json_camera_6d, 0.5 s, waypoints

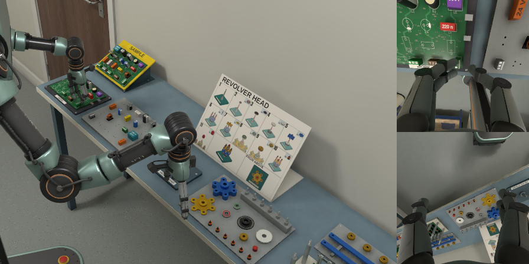R -59 174 1354, -6 77 64, -30 -62 72, 126, tips 0 -75 146, 12 74 147, -12 74 147. L -491 -143 1995, -8 75 65, 69 52 -51, 19, tips 0 19 146, 12 -18 147, -12 -18 146. Base. Camera 1245, 6 -77 -64
{"right": {"position": [-0.059, 0.174, 1.354], "rotation": [-0.951, 0.150, -0.269, -0.302, -0.623, 0.722], "gripper": 0.126, "thumb": [0.000, -0.075, 0.146], "index": [0.012, 0.074, 0.147], "middle": [-0.012, 0.074, 0.147]}, "left": {"position": [-0.491, -0.143, 1.995], "rotation": [0.724, -0.407, 0.557, 0.685, 0.515, -0.515], "gripper": 0.019, "thumb": [0.000, 0.019, 0.146], "index": [0.012, -0.018, 0.147], "middle": [-0.012, -0.018, 0.146]}, "base": [0.000, 0.000, 0.000]}

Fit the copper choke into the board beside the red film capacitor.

{"right": {"position": [-0.058, 0.175, 1.354], "rotation": [-0.951, 0.151, -0.268, -0.302, -0.623, 0.721], "gripper": 0.126, "thumb": [0.000, -0.075, 0.146], "index": [0.012, 0.074, 0.147], "middle": [-0.012, 0.074, 0.147]}, "left": {"position": [-0.363, -0.093, 1.950], "rotation": [0.729, -0.402, 0.553, 0.678, 0.531, -0.508], "gripper": 0.020, "thumb": [0.000, 0.019, 0.146], "index": [0.012, -0.019, 0.147], "middle": [-0.012, -0.019, 0.146]}, "base": [0.000, 0.000, 0.000]}
